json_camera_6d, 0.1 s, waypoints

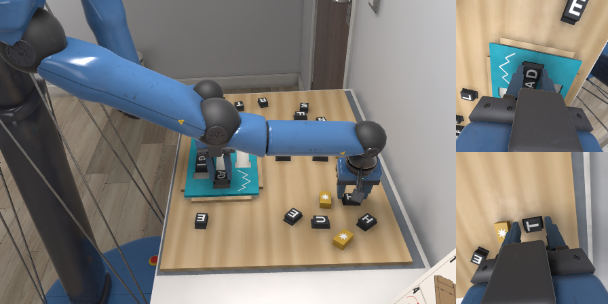R 310 100 1110, 8 57 82, 100 0 -10, 49. L -18 58 1164, 14 86 49, -99 10 10, 33. Base. Camera 1590, -6 -80 -60
{"right": {"position": [0.310, 0.100, 1.110], "rotation": [0.052, -0.820, 0.570, 0.995, -0.005, -0.098], "gripper": 0.049}, "left": {"position": [-0.018, 0.058, 1.164], "rotation": [-0.032, 0.498, -0.867, -0.990, 0.101, 0.095], "gripper": 0.033}, "base": [0.000, 0.000, 0.000]}

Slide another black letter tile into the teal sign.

{"right": {"position": [0.311, 0.106, 1.115], "rotation": [0.052, -0.820, 0.570, 0.995, -0.005, -0.099], "gripper": 0.049}, "left": {"position": [-0.018, 0.058, 1.164], "rotation": [-0.024, 0.497, -0.868, -0.991, 0.104, 0.087], "gripper": 0.024}, "base": [0.000, 0.000, 0.001]}
